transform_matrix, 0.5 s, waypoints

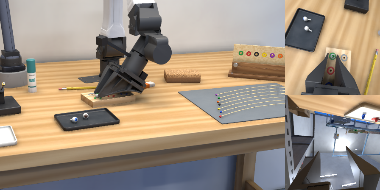R 356 -301 122, 98 8 -18, -13 94 -31, 75. L 294 163 36, 0 -60 -80, -100 0 -1, 24. Camera 1416 -319 421, -84 46 -31, 47 88 2
right matrix: -0.147 -0.133 0.980 0.356 -0.328 0.941 0.078 -0.301 -0.933 -0.310 -0.182 0.122; gripper: 0.075
left matrix: -0.003 -1.000 0.004 0.294 -0.800 -0.001 -0.600 0.163 0.600 -0.005 -0.800 0.036; gripper: 0.024

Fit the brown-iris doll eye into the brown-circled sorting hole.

left matrix: -0.246 -0.967 -0.068 0.309 -0.817 0.245 -0.522 0.149 0.521 -0.073 -0.850 0.052
